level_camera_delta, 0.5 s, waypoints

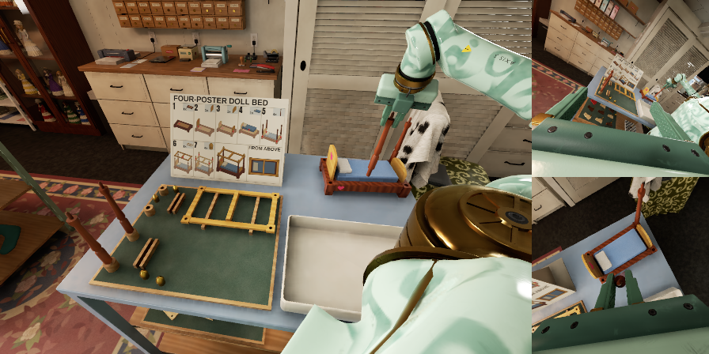R 322 261 538, 14 91 38, 93 1 -37, 18. L -479 178 -198, 21 14 97, 92 -36 -15, 110. Base. Head -48 40. Camera 546, 0 64 77, 100 0 0

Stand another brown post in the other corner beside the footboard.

R622513512501521499482 L500500500 B500500500
